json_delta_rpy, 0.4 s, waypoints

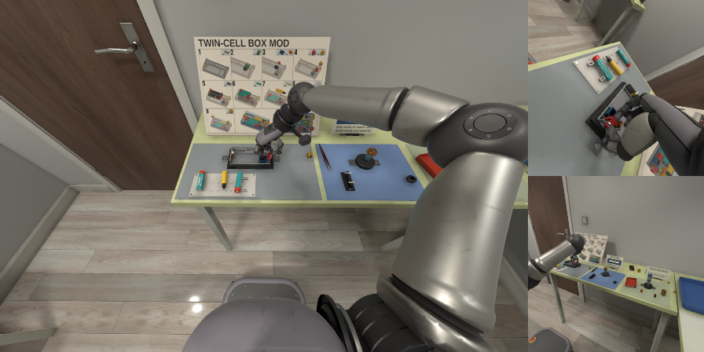R 501 -13 38, 3 -13 -99, -3 99 -13, 5, tips 15 26 90, 15 50 91, 5 38 53, -8 36 47. Base. Camera 123 0 457, 58 1 -82, 1 -100 0

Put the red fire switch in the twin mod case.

{"arm": {"position": {"x": -0.5, "y": 1.0, "z": -12.3}, "rotation": {"roll": 0.0, "pitch": 0.2, "yaw": 0.0}, "grip": 0.00, "thumb": {"thumb_x": 0.0, "thumb_y": 7.2, "thumb_z": -2.6}, "index": {"index_x": 1.2, "index_y": -7.2, "index_z": -2.5}, "middle": {"middle_x": 0.0, "middle_y": -0.5, "middle_z": 0.7}, "ring": {"ring_x": 0.0, "ring_y": 0.0, "ring_z": -0.1}}}
